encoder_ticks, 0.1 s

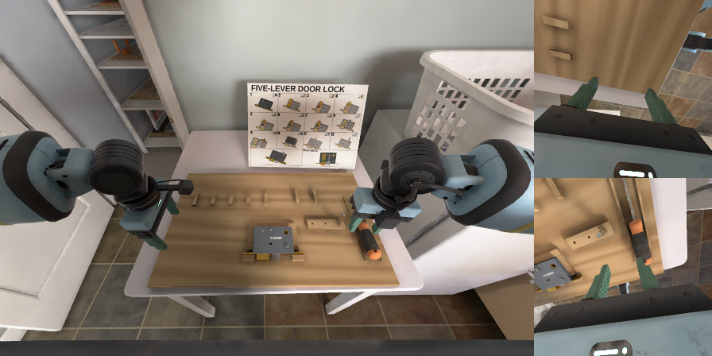R joints 105 56 -82 123 -99 91 73, 423 -238 854, 0 1 -100, -11 -99 -1, 46. L joints 121 56 -102 123 85 -81 -23, 426 244 849, 0 0 -100, -100 0 0, 83. Torso joints 377. Base. Head 0 48. Camera 204 0 1277, 67 0 -74, 0 -100 0
3239,2682,1119,3451,927,3083,2879,46,3425,2684,890,3444,3017,1127,1788,83,377,0,0,2048,2047,2595

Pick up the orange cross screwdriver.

3231,2745,1114,3439,924,3059,2750,46,3426,2684,891,3443,3018,1126,1787,83,376,0,0,2048,2048,2595
